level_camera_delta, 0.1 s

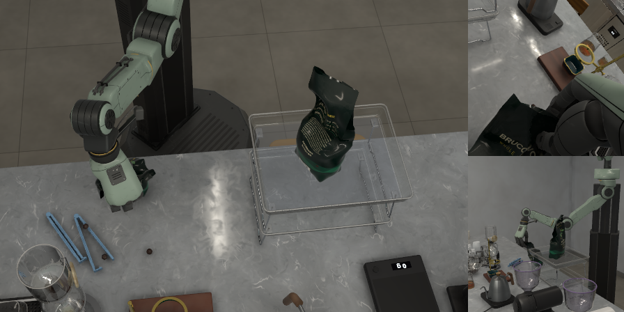R -209 1284 675, -16 94 30, 45 34 -83, 0, tips 18 48 147, 27 66 150, 5 64 150, -16 60 145. Camera 1483, 3 86 51, 100 -4 0

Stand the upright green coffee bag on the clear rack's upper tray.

R505510485502502502500t503512496i500491497m500498498r500500500
